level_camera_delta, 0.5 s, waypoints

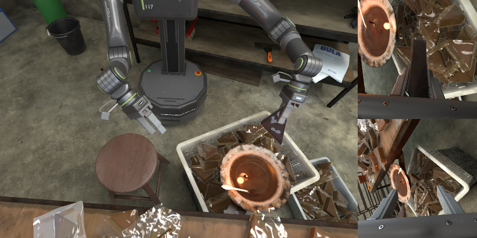R -84 565 308, 60 66 -46, -54 75 38, 71. L 387 650 402, -24 83 -50, 19 55 82, 28. Camera 1324, -1 85 53, 100 1 0

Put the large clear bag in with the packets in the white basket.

R500500500 L567570436481477479472
